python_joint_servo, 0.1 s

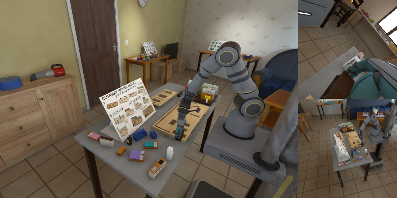R joints -27 26 -25 132 68 53 -150, 326 119 70, 0 0 -100, -12 99 0, 59, tips 13 5 105, 19 76 106, 5 76 105. Torso joints 577. Base. Camera 89 784 637, 51 -73 -46, -81 -58 2
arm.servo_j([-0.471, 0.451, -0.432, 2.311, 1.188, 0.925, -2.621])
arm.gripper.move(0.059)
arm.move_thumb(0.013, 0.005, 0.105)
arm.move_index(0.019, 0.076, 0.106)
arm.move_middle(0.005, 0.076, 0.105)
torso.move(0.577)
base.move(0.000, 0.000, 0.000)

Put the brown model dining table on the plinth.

arm.servo_j([-0.356, 0.559, -0.526, 2.129, 1.102, 1.077, -2.615])
arm.gripper.move(0.044)
arm.move_thumb(0.014, 0.024, 0.103)
arm.move_index(0.019, 0.070, 0.106)
arm.move_middle(0.005, 0.062, 0.103)
